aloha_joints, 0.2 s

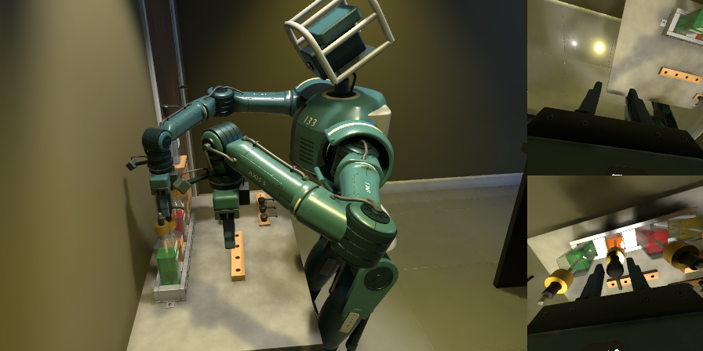R joints 96 4 -98 66 98 -85 62, 526 18 216, 1 0 -100, -3 -100 0, 40. L joints 102 80 -79 121 105 -108 44, 338 346 331, 0 0 -100, 0 -100 0, 46. Torso joints 445. Base. Camera 307 1064 821, -5 -89 -45, -100 8 -3
[1.787, 1.391, -1.377, 2.120, 1.827, -1.890, 0.773, 0.42, 1.669, 0.077, -1.718, 1.147, 1.712, -1.479, 1.083, 0.37, 0.445, 0.000, 0.000, 0.000]

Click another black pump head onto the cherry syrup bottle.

[1.786, 1.391, -1.377, 2.120, 1.827, -1.890, 0.773, 0.42, 1.710, 0.086, -1.702, 1.157, 1.739, -1.511, 1.084, 0.42, 0.445, 0.000, 0.000, 0.000]
